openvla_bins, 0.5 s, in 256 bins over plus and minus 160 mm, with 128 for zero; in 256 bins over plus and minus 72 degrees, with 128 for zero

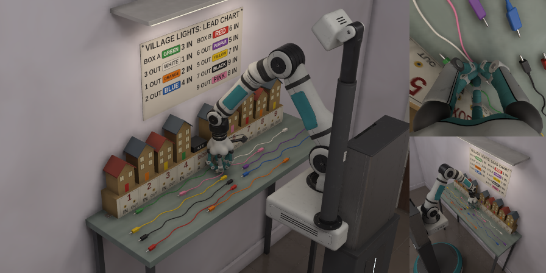R 69 123 2479, 7 81 58, -67 47 -58, 14, tips 0 -12 144, 8 -3 144, 9 9 145, -14 15 145, -8 -2 143. Base. Camera 2229, 1 -86 -50

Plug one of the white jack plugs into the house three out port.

133 114 115 128 128 128 8 128 122 132 139 124 134 134 138 135 129 129 133 118 125 133 128 128 128
